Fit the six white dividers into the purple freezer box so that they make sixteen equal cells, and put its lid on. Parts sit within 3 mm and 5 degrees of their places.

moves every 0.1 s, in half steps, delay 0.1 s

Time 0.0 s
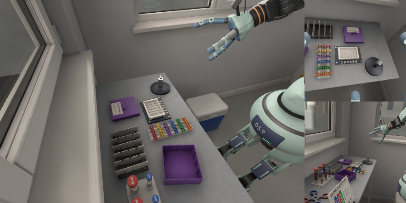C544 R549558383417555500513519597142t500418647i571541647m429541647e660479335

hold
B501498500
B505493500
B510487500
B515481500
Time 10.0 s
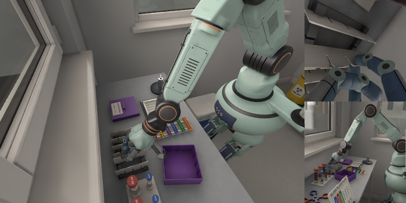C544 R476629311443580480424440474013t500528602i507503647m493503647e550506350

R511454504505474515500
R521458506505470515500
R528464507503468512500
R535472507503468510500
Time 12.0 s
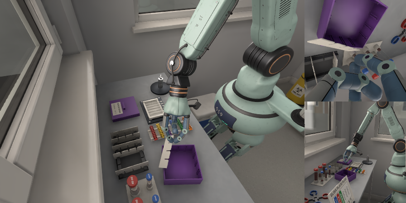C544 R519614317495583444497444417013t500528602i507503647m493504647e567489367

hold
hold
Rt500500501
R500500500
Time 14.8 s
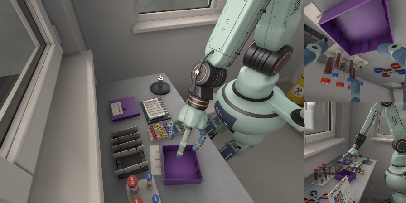C544 R526617311476589460563483424081t500446647i539523646m460523646e575486363

R506506490523472515500t500511497i497498496m504498495
R506508490524472513500t500512492m502499496
R505508493523472511500t500505499i495497498m505497498
R505508493524472508500t500512500i484491493m516491492
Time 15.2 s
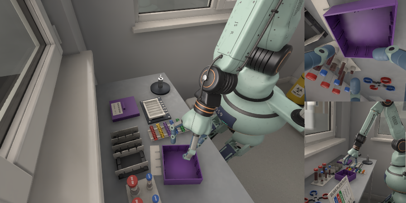C544 R527618310472591470578503438062t500459644i532519639m467519640e576486360

R505508491524472504500t500502497i501500500m500500499
R505510491524470499500t500508495i495497498m506497497
R505512493525470497500t500497497i509505503m492505503
R505512496524472495500t500497498
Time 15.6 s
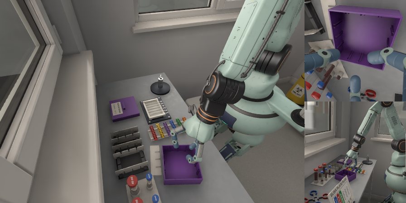C544 R529620308473594480589517458047t500466640i526515637m474515636e575487356

R504514494523470493500
R502516495522472489500t500499498
R500516496517474485500
R498514496514474482500m499500500
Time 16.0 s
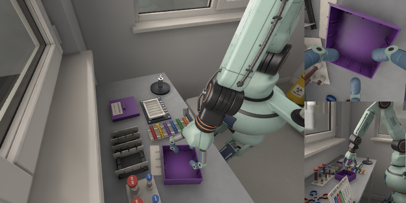C544 R530624307481598493597517482057t500463638i532518639m469518638e572491351

R499516498510476480500
R499518498508480480500t500499501
R499516498506484484500
R500510500502492490500
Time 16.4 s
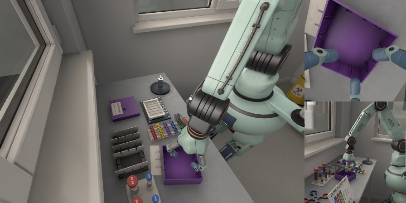C544 R530627307496600499600504500057t500464638i532518639m468518638e567495347

hold
hold
R500500500
R500504500
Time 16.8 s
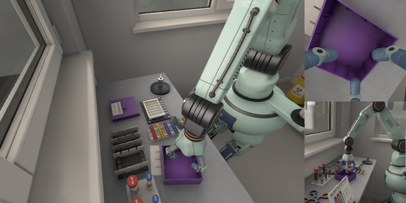C544 R530629307500600500600500504058t500463639i532518639m468518638e565496346

R502520499
R506536499
R511544499
R515542499
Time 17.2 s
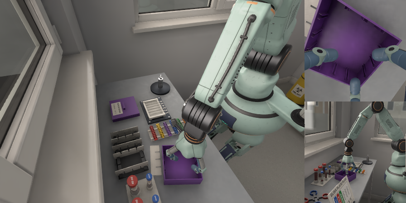C544 R531633307500600500600500504058t500463639i532518639m468518638e563499344

R522524500
R530508501
R531500500
R530500501
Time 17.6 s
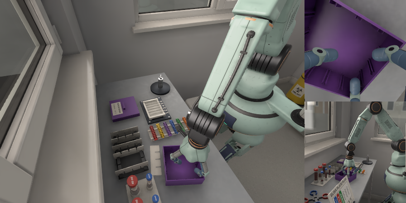C544 R534639307500600500600500504058t500463639i532518639m468518638e562501341

R528496502
R523490502
R509472500
R488458503
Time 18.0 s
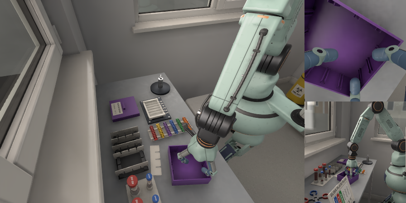C544 R541638307500600500600500504058t500463639i532518639m468518638e565499342

R455466513
R424480522
R406494526500498500500
R400500529
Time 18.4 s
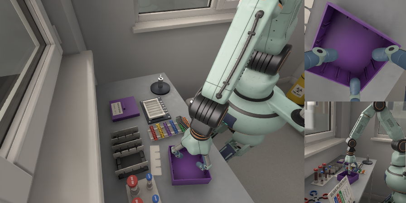C544 R532631310500600500600500504058t500463639i532518639m468518638e565496347

R407500528500498500500
R413498527
R430500521501498502500
R452500515
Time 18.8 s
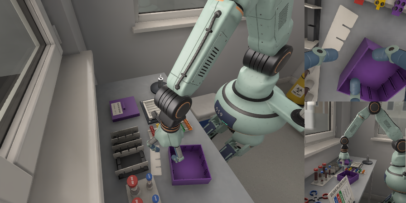C544 R511630316501600500600499505058t500463639i532518639m468518638e556501350

R477500507
hold
hold
hold
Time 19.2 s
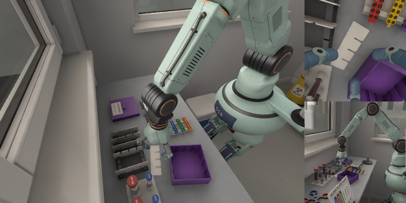C544 R505630318500600500600500506058t500463639i532518639m468518638e553503350

hold
R499522503
R498544505
R500554504499500498500
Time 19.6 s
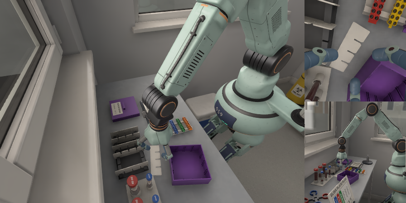C544 R505632318500600500600500506058t500463639i532518639m468518638e552504350

R499552503
R501548502
R501538502
R500528500
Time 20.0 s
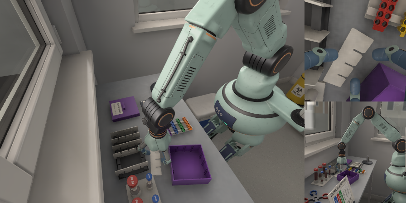C544 R505645319501600500600499506058t500463639i532518639m468518638e547510347

R500520500
hold
hold
R502510499t500502499i496498494m504498495
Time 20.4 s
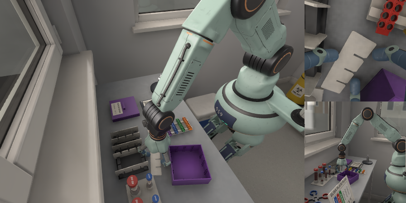C544 R504647319500600500600500506057t500464638i532518639m468518638e545513346

R502512499t500505495
R502512499i496498495m504498495
R503510501i496498498m504498498
R501508502i496498500m499500500
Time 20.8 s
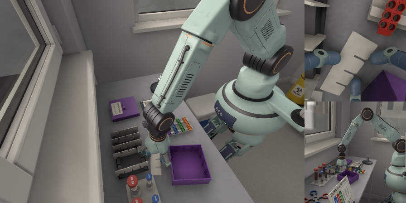C544 R504649319500600500600500506048t500468633i527516632m472517633e545514346

Rt500497504
Ri496498501
Rt500497504i497498501
Ri496498500
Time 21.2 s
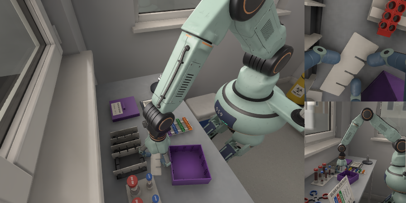C544 R504649319500600500600500506046t500467634i524514632m472517633e545514346

Ri496498500m500499500
Ri496498500
Ri496498500
Ri496497500
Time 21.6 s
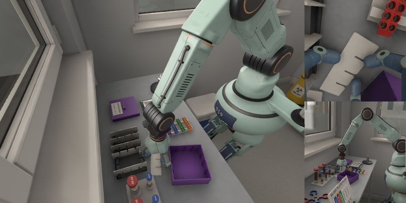C544 R504649319499600500600501506043t500467634i519511632m472517633e545514346

Ri496497500
Ri496497500
R502502499i496498500
R502498499i496498500
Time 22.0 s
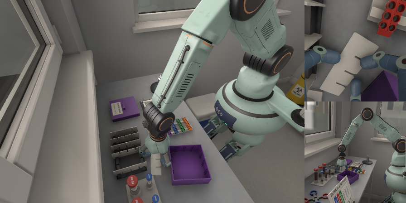C544 R504649319499600500600501506039t500467634i514508632m472517633e545514346

R500494500i496498500
R500492500i496498500
R500490500i496498500
R500488500i496498500
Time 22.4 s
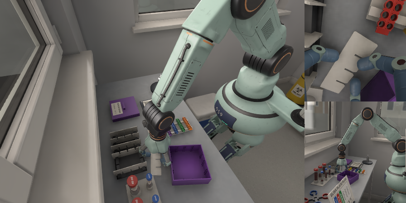C544 R504647319500600500600500506037t500464637i510506633m472516633e545513346

R500492500i496497500
Ri496497500
Rt500504497i499499499m502499499
Rt500508494i497498497m506497497
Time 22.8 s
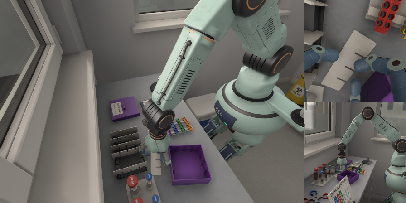C544 R504646319500600500600500506034t500464637i505503633m472516633e546512347

Rt500507496i503502501m504498499
Rt500498501i526515505m496502504
R500500500500502500500t500494504
hold
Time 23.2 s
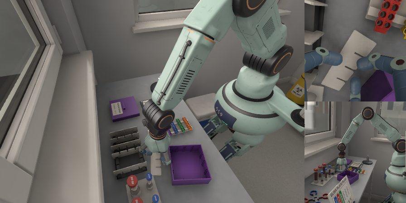C544 R504646319500600500600500506038t500469634i516509635m473516634e546512347

hold
R500500500501502502500
hold
R502502499500502500500
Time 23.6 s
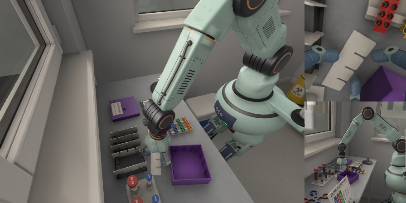C544 R504646319500600500600500504054t500465636i531517637m470517636e546512347

hold
R500500500500502500500
R500500500
hold
